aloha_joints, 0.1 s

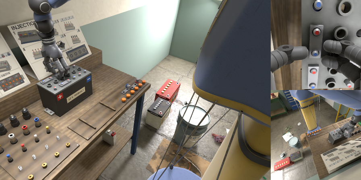R joints 92 4 -118 71 -66 15 -14, 844 88 986, -9 0 -100, -99 13 8, 24, tips 0 -25 159, 15 22 160, -15 21 160. Torso joints 917. Base. Camera 167 704 1565, 28 -74 -61, -91 -41 9
[1.606, 0.076, -2.055, 1.242, -1.146, 0.255, -0.247, 0.16, 0.000, -0.025, 0.159, 0.015, 0.022, 0.160, -0.015, 0.021, 0.160, 0.917, 0.000, 0.000, 0.000]

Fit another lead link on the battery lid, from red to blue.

[1.606, 0.076, -2.055, 1.242, -1.146, 0.254, -0.247, 0.17, 0.000, -0.024, 0.159, 0.015, 0.023, 0.160, -0.015, 0.025, 0.160, 0.917, 0.000, 0.000, 0.000]
